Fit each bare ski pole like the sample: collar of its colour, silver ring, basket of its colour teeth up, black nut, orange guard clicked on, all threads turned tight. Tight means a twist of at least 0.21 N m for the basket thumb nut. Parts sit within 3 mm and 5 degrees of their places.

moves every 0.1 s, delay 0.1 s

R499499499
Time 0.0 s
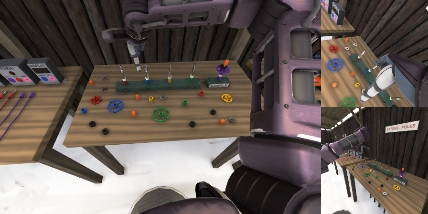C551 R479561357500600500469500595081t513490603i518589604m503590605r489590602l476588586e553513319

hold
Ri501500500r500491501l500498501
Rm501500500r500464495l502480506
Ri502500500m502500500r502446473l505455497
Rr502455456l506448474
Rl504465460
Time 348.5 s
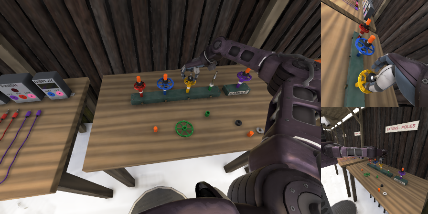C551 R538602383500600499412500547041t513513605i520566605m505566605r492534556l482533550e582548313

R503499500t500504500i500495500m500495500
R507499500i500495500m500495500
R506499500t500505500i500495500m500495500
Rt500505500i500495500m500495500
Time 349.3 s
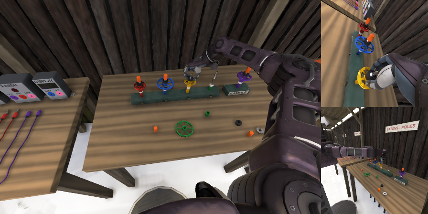C551 R540602384500600499412500547025t513520605i520559606m505557606r492534556l482533550e583548313

Rt502519494i499489498m500491496r500500497l501500498
hold
Rt502519493i499489497m500489495l501500498
Rt502521493i498488497r500500498l501500498
Rr500500498
Rt502524491i498486496m500488495r500500498l500500498
Rt502527489i499485495m499487494r500500498l500500498
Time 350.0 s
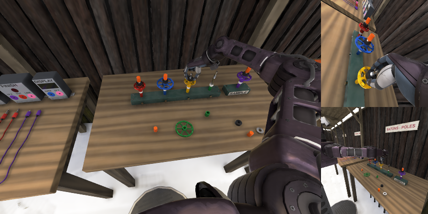C551 R540602384500600499412500547022t513523604i519558605m505556605r492534552l483533547e583548313

Rr500500498
Rr500500498l500500498
Rr500501498
hold
hold
R498498498
Ri497484495r499501499l500501499
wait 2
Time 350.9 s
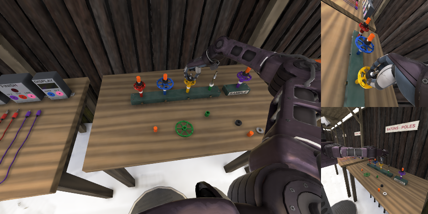C551 R540602383500600499412500547021t513523604i521558605m504555604r492535548l482533544e583548313

R498498498500510500500
R498498498500521499500
R499498498500526500500
R499498499500527500500
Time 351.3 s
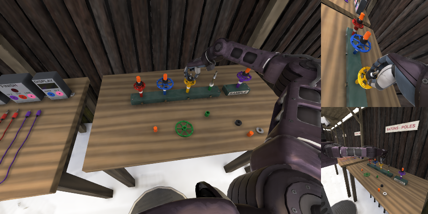C551 R540602383501600499422501563020t510523604i520557605m504554604r491535548l482534543e585547311

R499498499500527500500t507523491i498488496m501490496r500501499l500501500
R499498499501527500500t509520493i498490497m501492497
R499498499500528500500t511522492i498489497m501490496e501492499
R499498499500528500500t513525490i497488496m500489495
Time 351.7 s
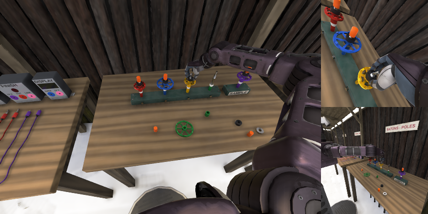C551 R540602383500600500451500587019t506524603i521555605m505555604r491536547l482535543e587544309

R498498498500528500500t514526489i497487496m499488495
R499498498500526500500t516526489
R499498499500521500500t519526490m498487495
R497497498500514500500e496497503
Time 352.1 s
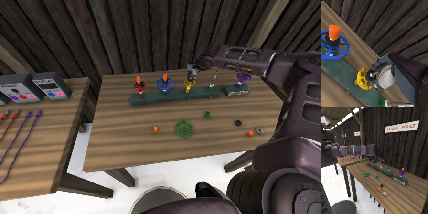C551 R540603383500600499482501598015t503526602i521555605m505553604r491536547l482535543e587543309

R494497497500510500500t517524490i497486495m500495498
R494497498500509500500
R494497498500509500500t518523489i497484494
R494497498500510500500
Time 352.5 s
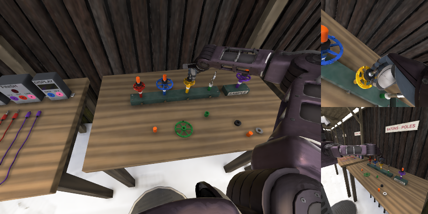C551 R541603383500600500500500600012t506528603i519556605m505549603r491536547l482535543e585543311

R493497498500516501500
R492497498500522501500t519522489m500497499e487495509
R490497499500519500500t508523490i500485495m500494498e487495509
R490496500500513500500
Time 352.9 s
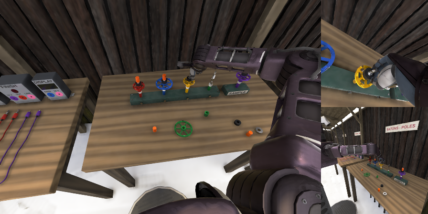C551 R541602383500600500525500597006t508531601i518554604m505545601r491536547l482535543e581541313

R490497501499509501500i500485495
R491497500499508501500t510520491i499484495m500495498
R490497500500508500500
R490497500500509500500
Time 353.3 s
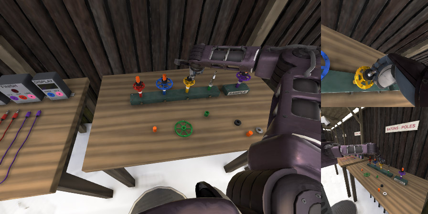C551 R541602383500600500539500592000t504536600i520553605m505543601r491536547l482535543e579541315

R490497500500515501500e488496507
R490498500499522501500e480492511
R489498500499525501500e474487513
R490498500500524501500e473484512
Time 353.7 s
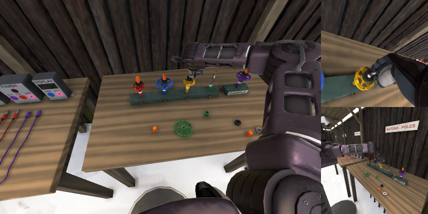C551 R541602383500600500561500579000t504541598i520551605m505545602r491536547l482535543e574540318

R491499499500516500500t510511496i497485495m499490496
hold
hold
Rt511511495i497484494m498487494
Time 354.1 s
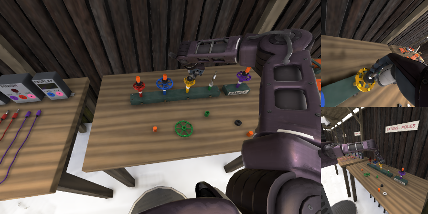C551 R541602383500600501575499566000t503545597i520550605m506547604r491536547l482535543e567535321

R498499499500500500500t511512495
Rm499487494
Rt512513494m500487493
Ri497485494m500486493
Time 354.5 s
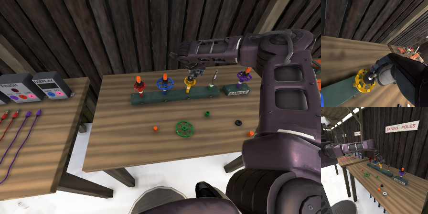C551 R542602384501600501575499566000t503544598i520548605m505547605r491536547l482535543e568535321

Rt511513494m496486493
hold
Rm501484491
R499499499500500500500t512514493i496485494
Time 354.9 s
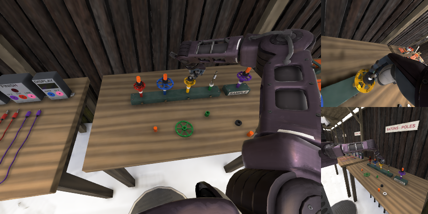C551 R542602384501600502575499566000t503545598i521547605m504547606r491536547l482535543e568535321

Rt512513492i496485493
Rm498485492
hold
hold
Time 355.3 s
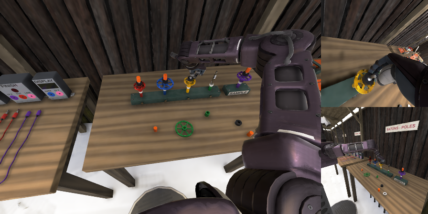C551 R543602384501600502575498566000t506544598i522544605m508547606r491536547l482535543e569536320

Rt509513492m496486493
hold
Rt508505496i496492497m497491496r500499501l500500501
Rt507486503i498505500m501506500r500499504l501498502
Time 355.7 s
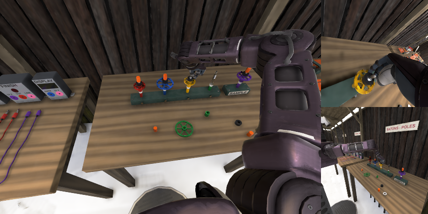C551 R543602384501600502575498566000t505545598i522544605m503547606r491536547l482535543e569536320

Rt506470505i499518501m501518501r500499505l501498506
Rt505466505i500520500m500520501r500498507l500499504
R494498497t507462506i499518500m500515500r500499505l500500503
Rt508460506i499508500r500499503l500500501
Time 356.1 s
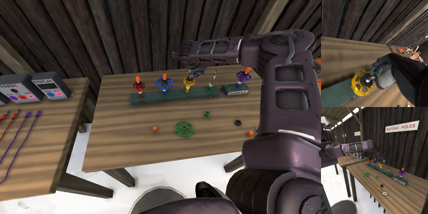C551 R543602384501600502575498566013t508537597i521561605m505564607r491534553l482533548e568536320

Rt510458506l501500501
Rt511456504m500500499r500500501l501500501
R482501494498499501500t512452502l500500501
R475502493498496502500t513449500m500499499l500500501e491498504
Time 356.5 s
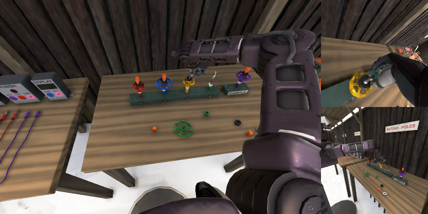C551 R543601384501600502576497565021t510533599i520566605m505567606r491534555l482533549e568535320

R473503493498480502500t515447500l500500501e503496498
R476502493498461502500t517446501
R480502492498449501500t519446501e535509482
R482503491498445501500t521447501e537517480
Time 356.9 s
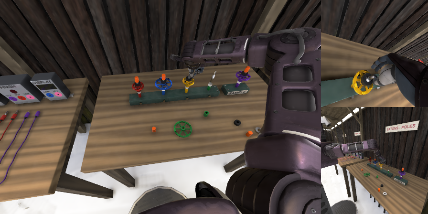C551 R540601384500600501549499587016t503537600i520566605m505566605r491534556l482533550e570534318

R484503490498447501500t524449500
R489507491498450500500t526460498
R501504500500454501500t501506500
R506502501500457501500t492521503
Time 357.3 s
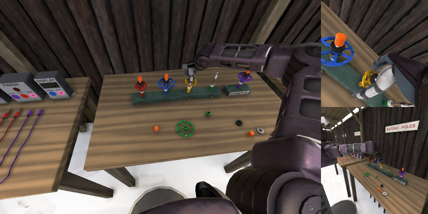C551 R538602383501600499478502597065t525489601i520566605m505566605r491534556l482533550e585539312

R504500500500459501500t490522503
R499498500500459501500e498520503
R497498500501457501500t496506500
R498500499501463501500
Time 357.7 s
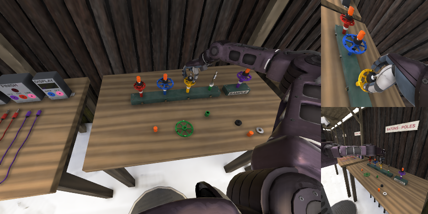C551 R538602383500600499432501574043t515510605i520566605m505566605r491534556l482533550e585544311

R499499498501479501500e492514505
R499499498500493500500t499501500
hold
hold
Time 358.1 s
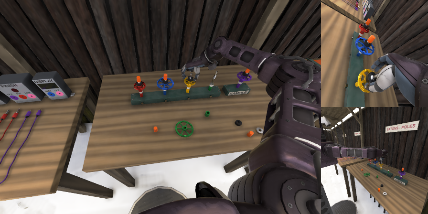C551 R538602383500600499412500547041t513512605i520566605m505566605r491534556l482533550e583549313

R503500499t500505500i500495500m500495500
R506500500
R505500500t500505500i500495500m500495500
Rt500505500i500495500m500495500
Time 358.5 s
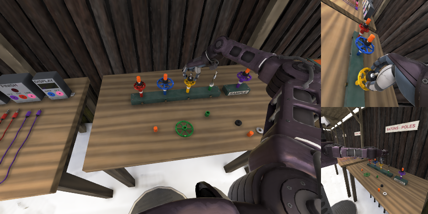C551 R540602383500600499412500547033t513516605i520561605m505562605r491534556l482533550e583550313

Rt500505500i500495500m500495500
Rt500505500i500495500m500495500
Rt500506500i500499500m500494500
Rt500502499i499498499m500499499
Rt501513496i499493498m500495497r500500499l500500499
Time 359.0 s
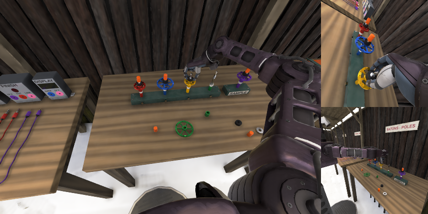C551 R540602384500600499412500547025t513520605i520558605m505557606r491534556l482533550e583550313

Rt502523492i498487496m499490495r500500497l501500498
Rt502522493
Rl501501498
R500499499500506500500t502521493r500500498l501500498
R500499499500516500500t502522493r500500498
R500499499500524500500r500500498l500500498
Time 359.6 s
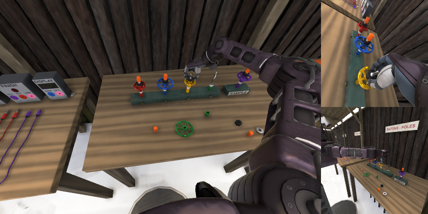C551 R540602383500600499415500552022t512522604i520557605m504555604r492534552l483533547e583550313

R499499499501526500500t503520493m501492497r500500498l500500498
R499499499501526500500
R499498499500527500500t506520494r500500498l500500498
R499498499500528500500t508521493m499491497r500501498
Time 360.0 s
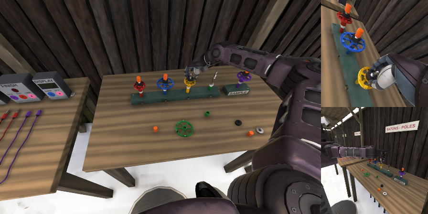C551 R540602383500600500439500579020t508523604i520556605m506555604r492534550l482533545e587547309

R499499499500527500500t510523492i498487496m499490496l500501499
R499498499500527500500t512526490i497486496m499488496r500501498l500501499e498493501
R499498499500528500500t514527489i497486495m499487495
R499498499500524500500t517527489r500501499l500501499
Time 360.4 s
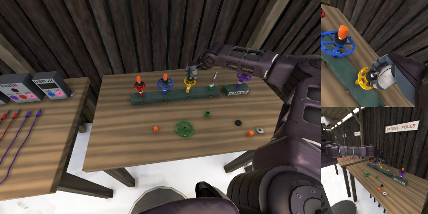C551 R540602383500600499473500596018t503525603i521554605m505555605r492535548l482534543e588545309

R499498499500517500500t519527489i497486495
R497498498500512500500i497484494m500493497
R495498498500510500500
R494498498500509500500t517524489i496483494m501496498r500501499
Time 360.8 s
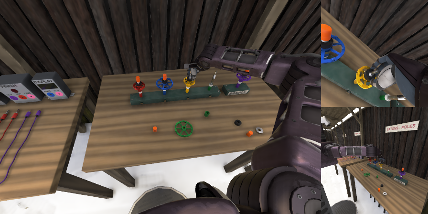C551 R540602384500600500496500600012t506527603i521555605m504549603r492535547l482535543e585544310

R494498498500509501500
R494498498500513501500
R493498499499519500500
R493498499499520500500t509522491i498486496m500494497
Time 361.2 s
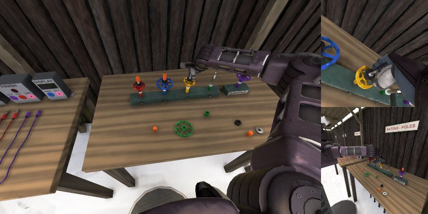C551 R541602383500600500513500599011t506529602i519555605m505548603r492536547l482535543e584545311

R491497499500516501500t509524490i499484495m500493498
R491497500500511500500i499484495
R492498500500509500500i499483494m499494498
R491498500500508501500t511521491m499494497
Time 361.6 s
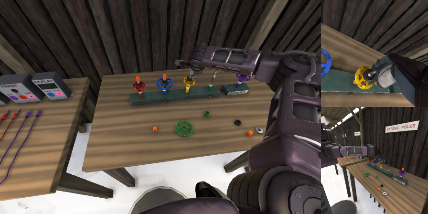C551 R541602383500600500533500594003t504533601i519553605m505545602r492536547l482535543e580545314

R491498499500508501500t511522491i498483494m499493497e491496506
R491498499499512501500e489494507
R491498499499518501500e483489510
R491498499499523500500e478487512
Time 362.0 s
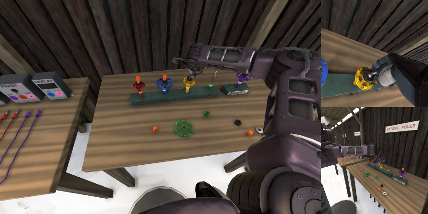C551 R541602383499600500550500587000t502538600i520552605m504544602r492536547l482535543e578544316

R491499499499526500500e473484513
R492499499500521500500e478488510
hold
R493499498499502501500i498484494m500488495
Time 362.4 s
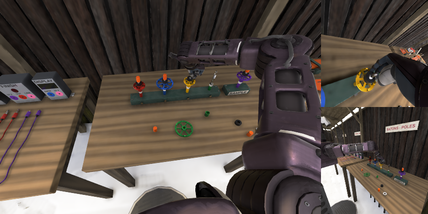C551 R541602383500600501574499567000t502545597i519550605m504547603r492536547l482535543e569538320

R493499498499500501500
hold
Rt512512495m499487493
R498499499500500500500i495485494m499486493
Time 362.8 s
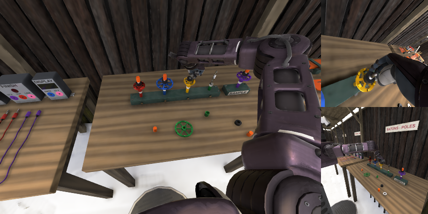C551 R541602384500600501575500566000t503545597i522549605m505547605r492536547l482535543e568538321

hold
Ri495485494
Rt512513494
R499499499500500500500t512514494i497484494m498486493
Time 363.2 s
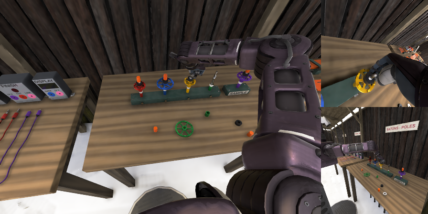C551 R542602384500600501575499566000t503545598i519548605m507546605r492536547l482535543e569538321

Ri498484493
Rt512514493
Ri498485493
hold
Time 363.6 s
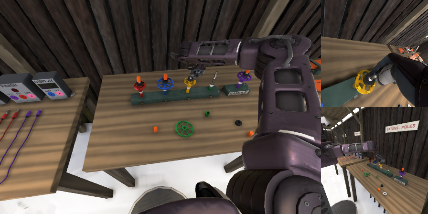C551 R542602384501600503575498566000t502544599i514546605m501547606r492536547l482535543e570538320

Rt513514492m503487493
Rt513514491
Rm503488493
Rt512513492
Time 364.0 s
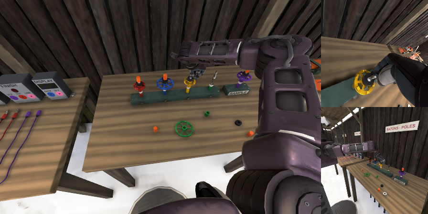C551 R543602384501600503576498565000t503543598i514545605m500547606r492536547l482535543e570538320

Rt511505496i503492496m504492495r500499501l500500501
R496499497t508485504i505506500m504506500r500499503l500499502
Rt506470506i503518501m504519501r500498507l500499505
Rt506466506i502521501m501520501l500499504
Rt507462506i502517500m501515500
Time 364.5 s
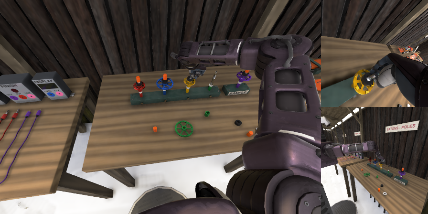C551 R543602384501600502576498565000t508541597i518549605m504552606r492535550l482534545e569538320

Rt508459506i502508500r500500503l501499503
Rt509457505i501502500l501499503
R488501495t510456504m501500500
R481502493498498501500t511453502
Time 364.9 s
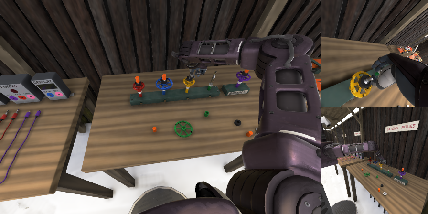C551 R543601384501600502576498565021t510534599i520566605m505567606r492534555l482533549e569538320

R474502492498495502500t512450500e493498503
R474502492498478502500t514447500m500499499e506494496
R477502493498458502500e524497487
R480502492498447501500t516445501e532501482
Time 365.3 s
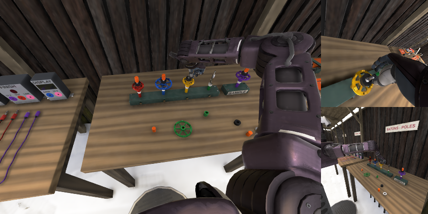C551 R541601384501600501569498573015t507538599i520566605m505567606r492534555l482533550e568536319

R482503491498445501500t519446501
R484503490498447501500t522448500
R491507492499451500500t524463497
R501503500500455501500t498511500
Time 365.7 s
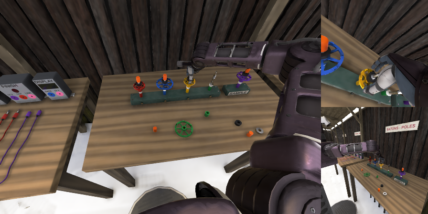C551 R538601383500600499501501600059t519495604i520566605m505566605r492534555l482533550e582537313

R504502501500458501500t490523503
R502500501500459501500t489523503
R499498500500458501500t494513500e499524503
R498498499500456501500
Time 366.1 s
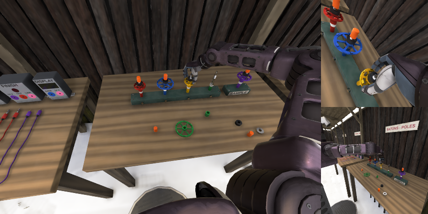C551 R538602383501600498443502582046t515507605i520566605m505566605r492534555l482533550e585541310

R499500498501464501500
R498499499501481501500
hold
hold
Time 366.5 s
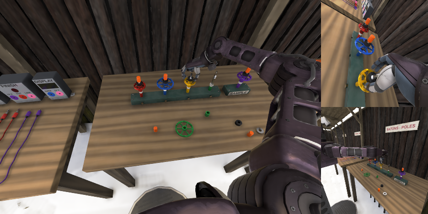C551 R538602383500600499412500547041t513513604i520566605m505566605r492534555l482533550e583548313

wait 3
R500500499
hold
R500500499
hold
hold
